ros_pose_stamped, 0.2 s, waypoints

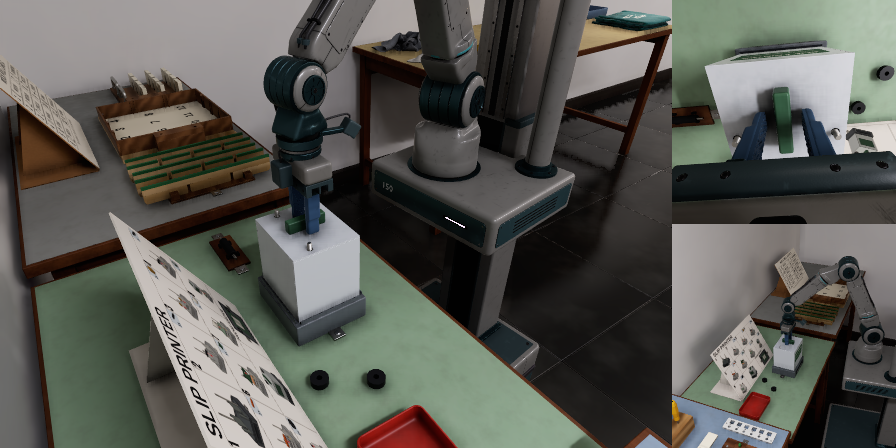R 496 69 192, 0 0 -100, 11 99 0, 38. Base. Camera 853 615 610, -51 -66 -55, -78 62 -2
pose: {position: {x: 0.4956, y: 0.0686, z: 0.1917}, orientation: {x: 0.056, y: 0.998, z: 0.001, w: 0.001}}
gripper: {position: 0.0378}
base: {forward: 0.0000, left: 0.0000, turn_left: 0.000}

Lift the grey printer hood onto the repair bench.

pose: {position: {x: 0.4955, y: 0.0687, z: 0.1921}, orientation: {x: 0.056, y: 0.998, z: 0.002, w: 0.003}}
gripper: {position: 0.0000}
